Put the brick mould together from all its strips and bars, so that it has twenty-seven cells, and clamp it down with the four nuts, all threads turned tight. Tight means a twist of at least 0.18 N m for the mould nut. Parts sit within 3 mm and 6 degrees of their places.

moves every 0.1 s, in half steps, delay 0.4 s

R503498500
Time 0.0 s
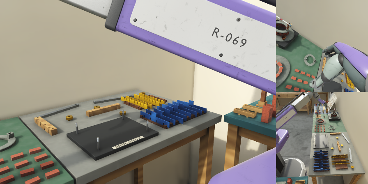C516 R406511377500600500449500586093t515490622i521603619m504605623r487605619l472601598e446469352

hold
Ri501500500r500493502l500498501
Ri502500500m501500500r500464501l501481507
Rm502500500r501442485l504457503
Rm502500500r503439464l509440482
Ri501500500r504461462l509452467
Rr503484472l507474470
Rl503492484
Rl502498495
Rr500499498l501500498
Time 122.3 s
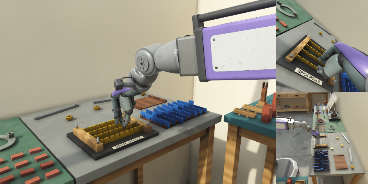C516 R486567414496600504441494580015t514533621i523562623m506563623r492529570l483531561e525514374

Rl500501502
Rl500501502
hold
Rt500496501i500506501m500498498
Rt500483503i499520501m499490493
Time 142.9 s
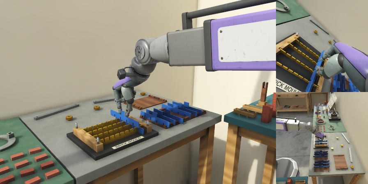C516 R487567431500600501436499577002t515531622i515565623m507532571r492528565l483531557e523513392

hold
hold
R503498500
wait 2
R503498500500502500500
R503502500
R503508500
R503512500
R503512500
R503512500t502513496m500501499r500501498l501500500
R503510500
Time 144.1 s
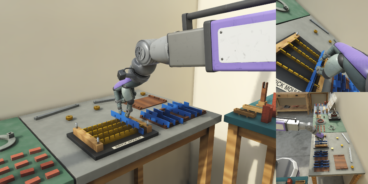C516 R487567431500600501437499578002t515531622i515565623m507532571r492528565l483531557e523514392

R503510500
R501510498
R501510498
R503506500
hold
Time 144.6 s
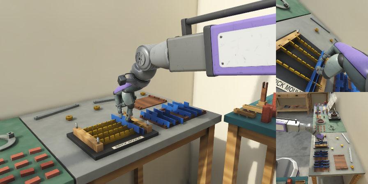C516 R487570431500600501437499578003t515531622i515565623m507532570r492528565l483531557e523517392

hold
hold
Rt501507498i501493499
R500496500t499500500i500499500r500500501
Rt500499500i500501500r500500501
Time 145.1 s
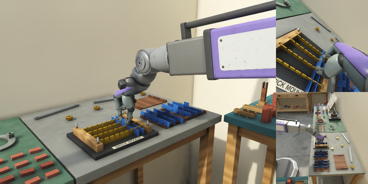C516 R487573431500600501437499578003t515531622i515565623m507533570r492529565l483531556e523519392

Rr500500499
R503498500t500500499i500501500r500500499
Rt500499500i500501500
Rt500495500i500505500m500500501r499500500l500500501
Rt500494500i500506500m500502505r500500503l500499505
Ri500504500m500501510l499500508
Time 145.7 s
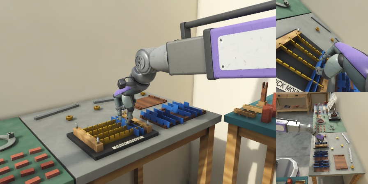C516 R487573431500600501437499578006t515529622i515567623m507533570r492529566l484531557e523518392

Rt500498500i500501500m500500509r500502508l499500506
R503492500m500502509l499502508
R506476502m499502507r499502506
R517464510t500499500i500501500m499502506r499501504l500502506
R538462529m500501503
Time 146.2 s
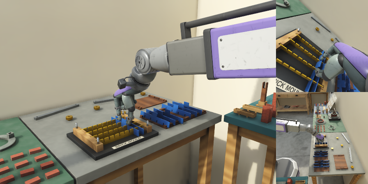C516 R487573431500600501437499578014t515523622i515572623m507534577r492529569l483530562e523518392

R559470547
R575484559
R583494565
R587498568
R587500568
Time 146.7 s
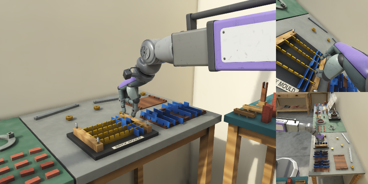C516 R492566435500600501437499578017t515523622i515572623m506536586r491531578l482532570e526514394

R587500568
R585498567500500500500
R587498568
R585498567498500499500
R585498567
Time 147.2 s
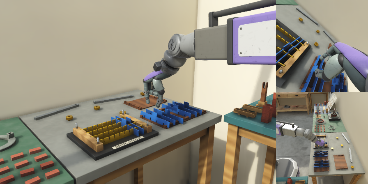C516 R513565452500600501437499578017t515522622i515573623m507536586r491531578l482532570e543512408

R583498565
R577500561
R564504551
R545508534500500500500
R525510516
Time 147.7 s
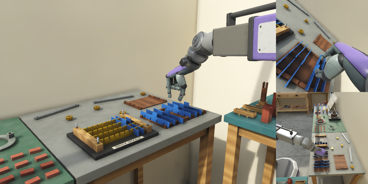C516 R533565468500600500437500577017t515522622i515573623m507536586r491531578l482532570e561512425

R511508506
hold
hold
hold
hold
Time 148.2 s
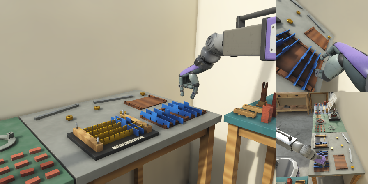C516 R548567479500600499437500577017t515522622i515573623m507536586r491531578l482532570e573514436

hold
hold
R498498499
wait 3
R501514498t500503500i499496500
R501530498t500505500i500494500
R501536498t500505500i500493500
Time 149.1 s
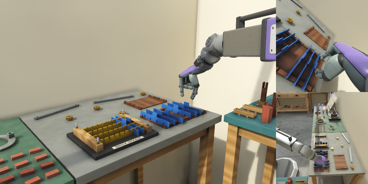C516 R548568479500600500437500577017t515522622i515573623m507536586r491531578l482532570e573514436

R501528498t500505500i501494499
R501516498t500504500
Rt500504500
Rt500503499
Rt501506497i501494499m500498496r500499496l501499497
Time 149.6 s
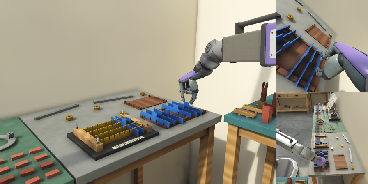C516 R548573479500600500437500577009t515527622i515566623m507536586r491531578l482532570e573519436

Rt501506498l502499496
Rm500498496r500499496
Rm500498496r500499496l502500496
Rm500498496r500499496l501499496
R500496500t501507498i501493499m500499496r500499496l501499496
R500482500t501511497i501489498m500499496r500499496l501500496
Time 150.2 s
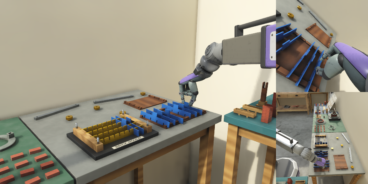C516 R548575479500600500437500577005t515529621i516565622m507535584r491530575l482532567e573520436

R501466498t501511496m500499496r500499496l501500497
R501446498t501512496i501488497m500499496r500499496l500500497
R501434498t501514496i502486497m500499496r500500496l500500498
R501442498r500500496
R501458498m500500497
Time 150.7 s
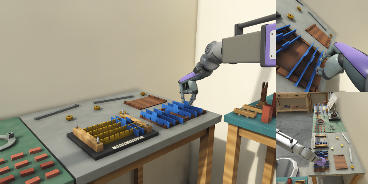C516 R547573479500600500437500577004t515530622i516564623m507532577r491529570l483531560e573519436

R500478500
Ri502489498m500501498r500500497l501500500
Rt501513496i501490498m500501498
R501498498i501491498
Rt502512497i501492498r500501498
